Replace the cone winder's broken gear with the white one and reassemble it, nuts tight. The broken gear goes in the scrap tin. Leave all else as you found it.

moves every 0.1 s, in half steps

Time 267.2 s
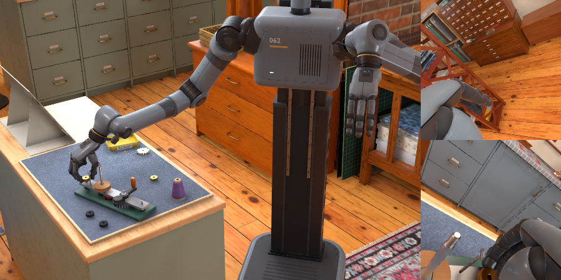C527 R384755689500600499405499468021t518528624i525566624m506566624r487541561e480711756 L587665591501600501529499596096t517513622i529394623m506393625r482393621e667663650

R500502500500590500500m500503500
R502500498500592500500m500501500
R504500498500564502500
R504500500502526502500
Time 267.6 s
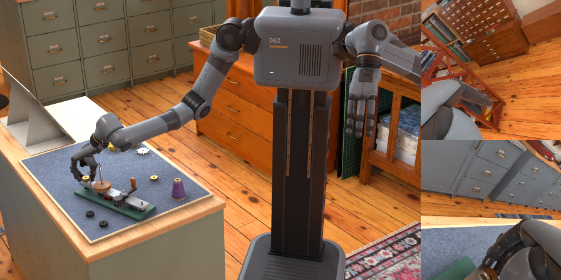C527 R384756689500600498404500528025t519526624i525568625m506568624r487541562e483714740 L587665590501600501529499596096t517513622i529394623m506393625r482393621e667663650

Rt499499500r500500501
Ri500501500r500500503
Rt498501500i500498500r500500505
Rt499505500i500495500m500496501
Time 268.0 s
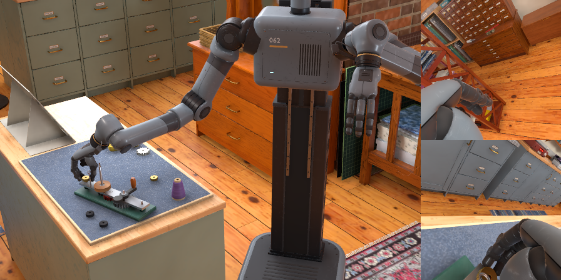C527 R384756690499600499405500530025t518526624i525568625m506568624r487541565e483714739 L587665591501600501529499596096t517513622i529394623m506393625r482393621e667663650

hold
Rt499500500i500499500m500496500
Rt500503499i500497499m500499499
Rt501510497i499494498m500496498r500500498
